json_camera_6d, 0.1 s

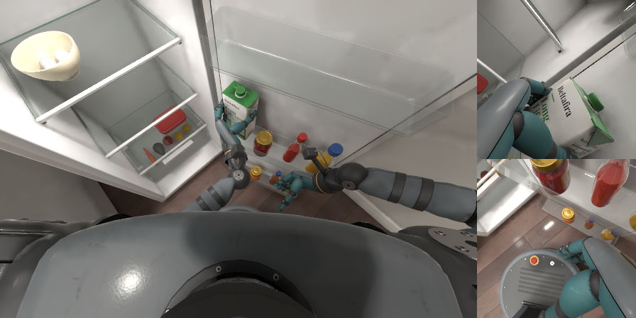R 133 116 564, -63 67 39, 11 -42 90, 96, tips 15 -12 123, 21 106 124, 4 106 125, -13 107 122, -28 104 102. L 2 -160 541, 48 -82 32, 88 44 -18, 84, tips 15 5 124, 21 -94 126, 4 -94 126, -13 -95 122, -28 -92 108. Camera 640, 0 -36 -93
{"right": {"position": [0.133, 0.116, 0.564], "rotation": [-0.767, -0.611, -0.196, 0.106, -0.422, 0.901], "gripper": 0.096, "thumb": [0.015, -0.012, 0.123], "index": [0.021, 0.106, 0.124], "middle": [0.004, 0.106, 0.125], "ring": [-0.013, 0.107, 0.122], "little": [-0.028, 0.104, 0.102]}, "left": {"position": [0.002, -0.160, 0.541], "rotation": [-0.003, -0.366, -0.931, 0.879, 0.443, -0.177], "gripper": 0.084, "thumb": [0.015, 0.005, 0.124], "index": [0.021, -0.094, 0.126], "middle": [0.004, -0.094, 0.126], "ring": [-0.013, -0.095, 0.122], "little": [-0.028, -0.092, 0.108]}}

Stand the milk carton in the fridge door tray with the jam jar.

{"right": {"position": [0.133, 0.116, 0.564], "rotation": [-0.767, -0.611, -0.195, 0.107, -0.422, 0.900], "gripper": 0.096, "thumb": [0.015, -0.012, 0.123], "index": [0.021, 0.106, 0.124], "middle": [0.004, 0.106, 0.125], "ring": [-0.013, 0.107, 0.122], "little": [-0.028, 0.104, 0.102]}, "left": {"position": [0.002, -0.160, 0.541], "rotation": [-0.002, -0.366, -0.931, 0.879, 0.443, -0.176], "gripper": 0.070, "thumb": [0.015, -0.024, 0.127], "index": [0.021, -0.079, 0.126], "middle": [0.005, -0.084, 0.125], "ring": [-0.012, -0.088, 0.122], "little": [-0.028, -0.091, 0.109]}}
